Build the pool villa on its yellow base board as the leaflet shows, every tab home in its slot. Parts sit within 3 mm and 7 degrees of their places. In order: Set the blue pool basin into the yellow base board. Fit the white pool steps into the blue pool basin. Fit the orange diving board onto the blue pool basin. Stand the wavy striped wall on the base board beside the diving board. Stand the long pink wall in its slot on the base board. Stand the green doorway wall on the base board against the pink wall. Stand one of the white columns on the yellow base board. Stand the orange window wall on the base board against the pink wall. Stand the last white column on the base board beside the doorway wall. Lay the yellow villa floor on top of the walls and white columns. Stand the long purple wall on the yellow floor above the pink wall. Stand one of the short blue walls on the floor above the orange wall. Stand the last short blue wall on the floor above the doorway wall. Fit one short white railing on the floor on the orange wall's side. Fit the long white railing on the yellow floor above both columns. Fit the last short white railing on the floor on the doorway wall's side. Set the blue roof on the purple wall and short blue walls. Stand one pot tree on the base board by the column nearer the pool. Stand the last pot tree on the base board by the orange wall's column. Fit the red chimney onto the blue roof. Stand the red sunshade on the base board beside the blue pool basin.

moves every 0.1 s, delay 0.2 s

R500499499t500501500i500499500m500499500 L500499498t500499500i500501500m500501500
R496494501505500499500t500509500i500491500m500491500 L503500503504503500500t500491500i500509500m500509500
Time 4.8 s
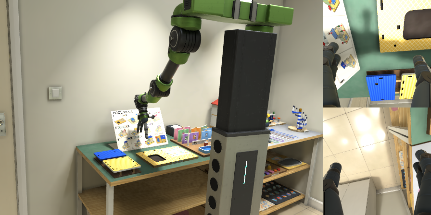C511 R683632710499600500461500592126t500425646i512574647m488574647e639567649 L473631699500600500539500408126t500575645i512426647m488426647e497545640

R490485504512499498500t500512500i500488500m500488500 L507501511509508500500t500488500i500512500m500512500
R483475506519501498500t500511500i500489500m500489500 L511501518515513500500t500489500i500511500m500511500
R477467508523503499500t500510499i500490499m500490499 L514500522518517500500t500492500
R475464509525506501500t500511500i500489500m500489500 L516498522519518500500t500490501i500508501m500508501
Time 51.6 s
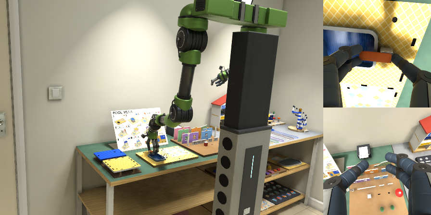C511 R604546767464560571589498546029t500476646i512522647m488522647e629568670 L490657685504600494447507585050t500533645i512466647m488466646e526571597

L500500499
L499499499t500491499i500508499m500509499
Lt500497500i500503500m500503500
Lt500501500i500499500m500499500
Lt500502500i500498500m500498500
Lt500503500i500497500m500497500
L500500499t500504500i500496500m500497500
Lt500507500i500493500m500493500
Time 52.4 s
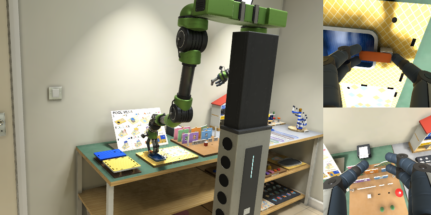C511 R604546767464560571589498546029t500476646i512522647m488522647e629568670 L490657685504600494447507585054t500535645i512464647m488463646e526571597

Lt500506500i500495500m500495500
Lm500498500
Lt500502500
L500497499
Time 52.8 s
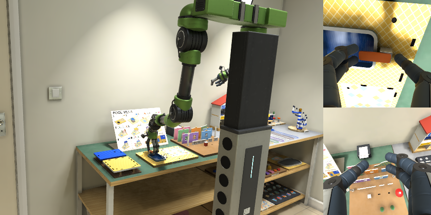C511 R604546767464560571589498546029t500476646i512522647m488522647e629568670 L490657685504600494447507585065t500541645i512459647m488458646e526571597

L501488502501500500500
L503475506501500499500
L509463518502500497500
L514455530502500496500t500496500i500504499m500504500
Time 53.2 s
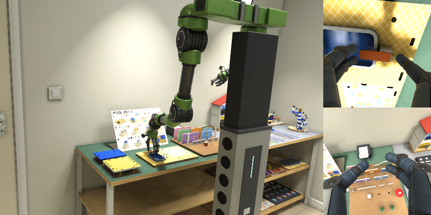C511 R604546767464560571589498546029t500476646i512522647m488522647e629568670 L490656685504600495447507585067t500543645i512458647m488458646e526571597

L519450541503500494500t500488500i500512499m500512500
L521447546503500494500t500488500i500512500m500512500
L522446549503500493500t500488500i500512500m500512500
L523445549503500493500t500488500i500512500m500512500
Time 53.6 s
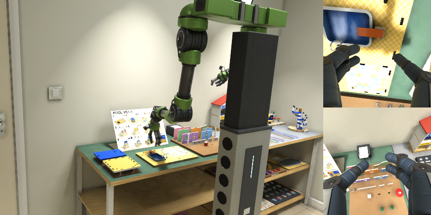C511 R604546767464560571589498546029t500476646i512522647m488522647e629568670 L494643694508600497448507585054t500536645i512465646m488464646e526571599

L523445549504500493500t500488500i500512500m500512500
L523444549504500493500t500498500i500501500m500501500
L523444549504501493500t500496499i500503499m500503499
L522444549503501493500t500497500i500503500m500503500
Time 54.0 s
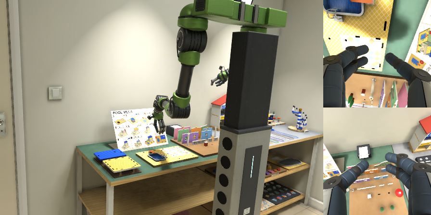C511 R604546767464560571589498546029t500476646i512522647m488522647e629568670 L502626709515599500448508585026t500522645i512478646m488478646e525568609

L522445549503501493500t500496500
L523445549504500493500i500504501m500504501
L522445548504500493500t500498500i500501500m500501500
L523445548504500493500t500492497i500505498m500505498
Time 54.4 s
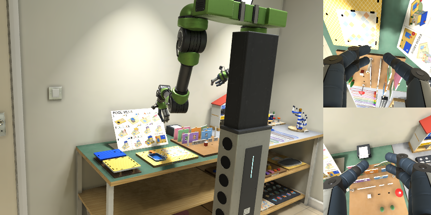C511 R604546767464560571589498546029t500476646i512522647m488522647e629568670 L510610724522597503449509586021t500519645i512481646m488480646e523563621

L522444548504500493500t500498499i500502499m500502499
L522445548504500493500t500496499i500505499m500505499
L522445548504500493500t500504502i500499501m500499501
L522445549504500493500m500499501
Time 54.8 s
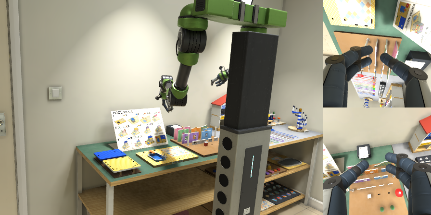C511 R604546767464560571589498546029t500476646i512522647m488522647e629568670 L517593739529595506450510586013t500514644i512484645m488484645e523556635

L522444549503500494500
L523444548503500494500
L523444548504501494500
L522445547504501493500
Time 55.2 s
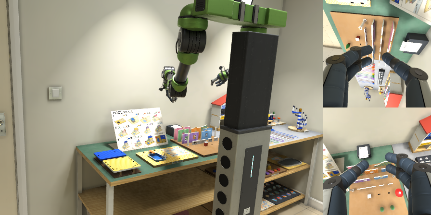C511 R604546767464560571589498546029t500476646i512522647m488522647e629568670 L525577755536593509451510586017t500518645i512484646m488484646e523545648

L521448544504500494500
L518454539504500494500
L513467526
L507480514
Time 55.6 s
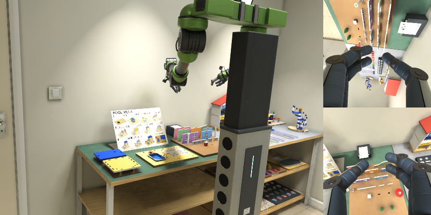C511 R604546767464560571589498546029t500476646i512522647m488522647e629568670 L532561769542590512452511587017t500518646i512483646m488483646e524530661

hold
hold
hold
hold
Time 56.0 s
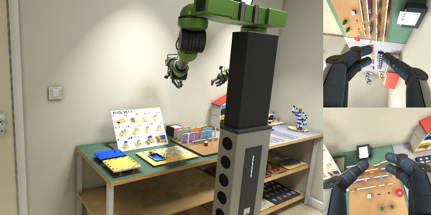C511 R604546767464560571589498546029t500476646i512522647m488522647e629568670 L535555775545589513452511587017t500518646i512483646m488483646e525521667

hold
hold
hold
L499499497
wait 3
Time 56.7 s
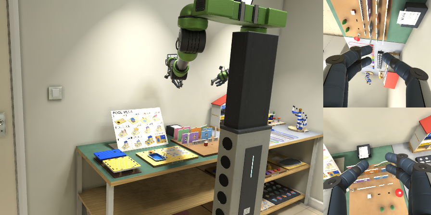C511 R604546767464560571589498546029t500476646i512522647m488522647e629568670 L535555775545588514452511587017t500518646i512483646m488483646e525521667

hold
L500499498
B500495500
B500487500
B499476501
B499466501
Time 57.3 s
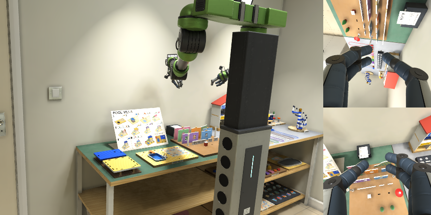C511 R604546767464560571589498546029t500476646i512522647m488522647e630568670 L535555775545588514452511587017t500518646i512483646m488483646e525521667

B499457502
B499451501
B498446502
B498442502
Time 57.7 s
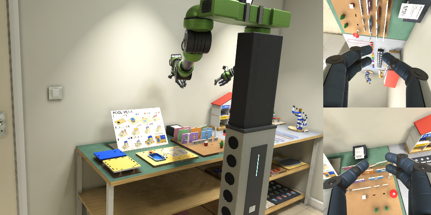C511 R614545773464560571589498546029t500476646i512522647m488522647e640568677 L545554781545588514452511587017t500518646i512483646m488483646e536521673

B498441502
B498441501
B498443502
B499447502
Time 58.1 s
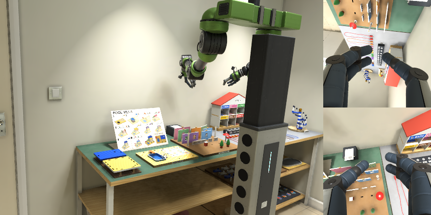C511 R634546786464560571588498547029t500476646i512522647m488522647e660568689 L565555793544589514452511587017t500518646i512483646m488483646e556521685

B499452501
B499459501
B499467501
B500477501
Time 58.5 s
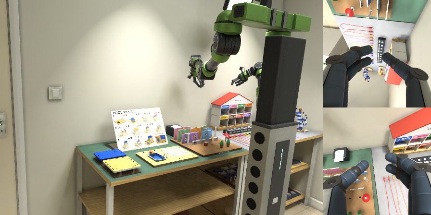C511 R653546798463560571588498547029t500476646i512522647m488522647e678568701 L584555804544589514451511587017t500518646i512483646m488483646e574521696

B500487500
hold
hold
hold
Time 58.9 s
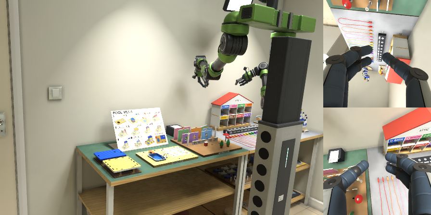C511 R661546804463560571588498547029t500476646i512522647m488522647e687568707 L592555810544589514451511587017t500518646i512483646m488483646e583521701

hold
hold
hold
hold
